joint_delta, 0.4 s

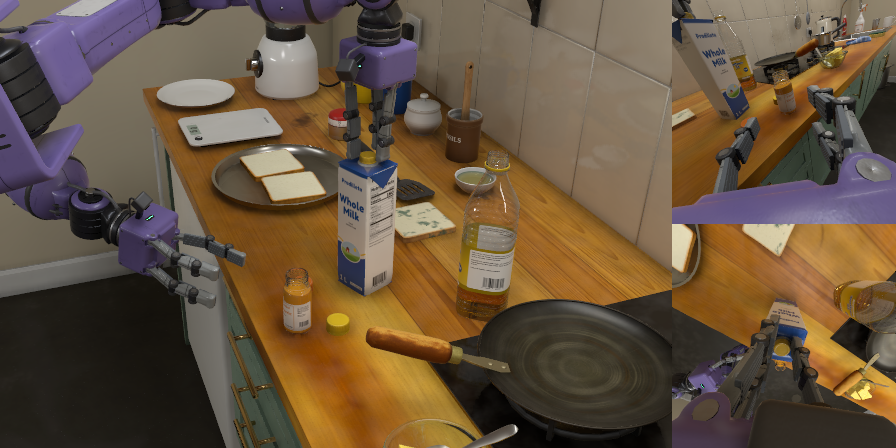R joints 119 17 101 95 83 95 118, 496 -495 250, 0 1 -100, -40 -92 0, 24. L joints 74 27 -91 108 -42 -14 -85, 324 -310 69, 1 -98 -19, -100 -1 0, 76. Torso joints 480. Camera -584 -923 763, 79 36 -49, 42 -91 0

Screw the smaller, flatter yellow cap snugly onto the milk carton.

R500500500499499501501518
